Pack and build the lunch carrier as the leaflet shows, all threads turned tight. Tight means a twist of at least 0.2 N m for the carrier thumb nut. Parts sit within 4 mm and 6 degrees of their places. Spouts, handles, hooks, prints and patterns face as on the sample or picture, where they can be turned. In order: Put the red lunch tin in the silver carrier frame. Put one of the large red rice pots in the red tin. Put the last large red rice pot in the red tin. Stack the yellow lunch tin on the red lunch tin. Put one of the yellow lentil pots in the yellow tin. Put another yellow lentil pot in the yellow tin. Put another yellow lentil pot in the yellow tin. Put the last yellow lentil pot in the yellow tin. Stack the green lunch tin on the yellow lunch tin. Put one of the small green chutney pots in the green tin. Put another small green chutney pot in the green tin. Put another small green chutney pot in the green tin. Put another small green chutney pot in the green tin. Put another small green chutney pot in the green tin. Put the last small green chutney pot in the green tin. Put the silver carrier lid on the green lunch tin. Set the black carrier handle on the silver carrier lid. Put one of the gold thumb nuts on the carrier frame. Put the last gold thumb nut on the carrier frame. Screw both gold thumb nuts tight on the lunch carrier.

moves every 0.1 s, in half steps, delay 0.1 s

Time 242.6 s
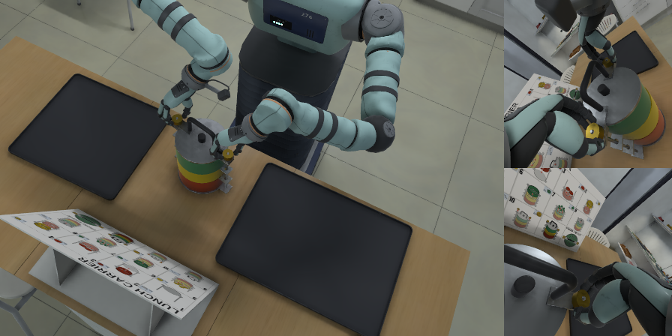C560 R471736422500600500411500455024t511522604i521559605m505558605e443675485 L503735398500600500598500519024t513479605i521443605m505442606e592723409

R500496504500404500500i500500499 L500496502500426500500i500498500e492482497
R500498504500404500500i500499500 L500498502500410500500
R500498502500402498500t501499500 L500498504500404500500
R500496502500406498500 L500496504500400502500i499500500m500501500
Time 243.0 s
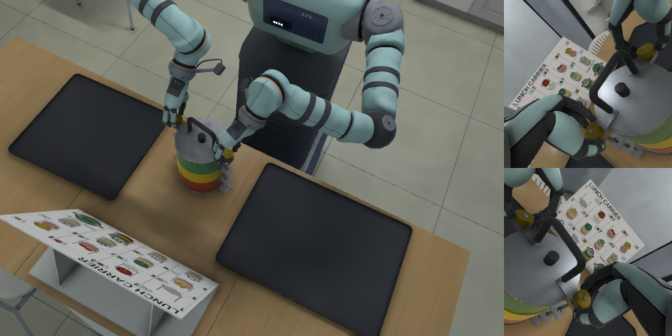C560 R471736423499600501462501407025t511521604i521559605m506559605e432680499 L503736398501600500571499570027t513480605i521441605m505440606e590717408

R500496502498426498500m500499499 L500496502500400502500
R500496502498448498500t501503500i499500500m500497500 L502494500500404500500t500496500i499503500m500504500
R500496500498468500500t501505500m500499500 L502494500498422500500t500494500i500505500m500506500
R502496500498482500500 L502494502498446500500i500505500m501506500
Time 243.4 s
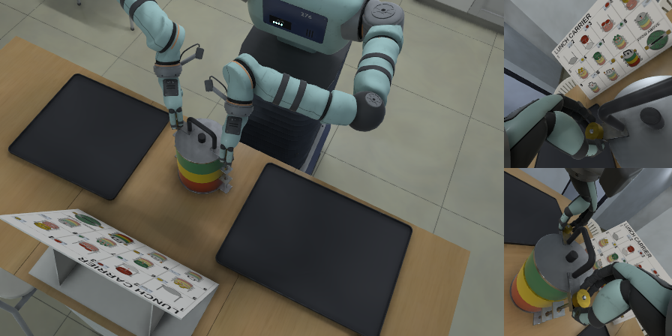C560 R470736423500600500512500401024t512522604i520559605m506559605e427684507 L502736398500600500507500600025t513479605i520442605m505442606e579703410

R504496500500496500500t501501500i500498500m500499500 L504496502500490502500t500499500i500501500m500502499e490502503
R504496500500512500500t501505498i500495499m500496498 L504496502500534502500t501493498i499502499m500505497
R506496501500526500500t501509497i499493498m500494498 L506498503502568500500t502487496i499505498m499508496
R504496502500540500500t501511497 L504498502502590500500t501483494i499508497m500509496
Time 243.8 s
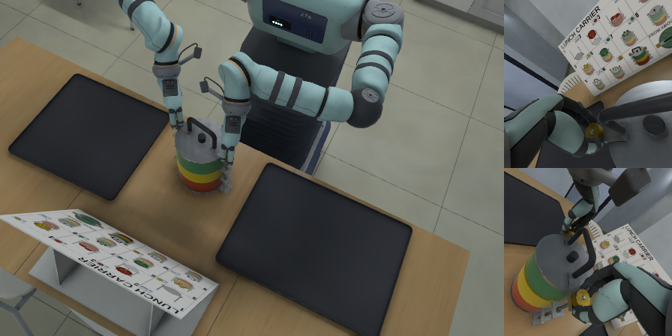C560 R470736422500600500510500400022t512523604i520558605m506557605e427685508 L502735398500600500511500599021t513477605i520443605m505443606e577701411

R504496502500566500500i499495499 L504496502500598500500t500485495i499508498
R504496502500588500500t502512497i499494499m499494498 L504496502500598500500t500485495i499508498m500509497
R504496500500596500500t502510497m499495498 L504496500500598500500
R502496500500596502500t502512497m500494498 L504496500500596502500e521550506
